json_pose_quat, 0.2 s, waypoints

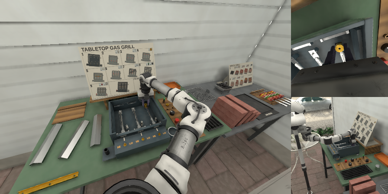R 785 -208 933, 0 0 -100, -10 -100 0, 26. Base. Head -19 38. Camera 252 -28 1443, 75 -25 -62, -32 -95 0
{"arm": {"position": [0.785, -0.208, 0.933], "rotation": [0.001, -0.999, 0.048, 0.000], "gripper": 0.026}, "base": [0.000, 0.000, 0.000], "head": [-0.325, 0.664]}

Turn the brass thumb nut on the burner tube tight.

{"arm": {"position": [0.784, -0.207, 0.933], "rotation": [-0.003, -0.952, 0.305, 0.001], "gripper": 0.000}}
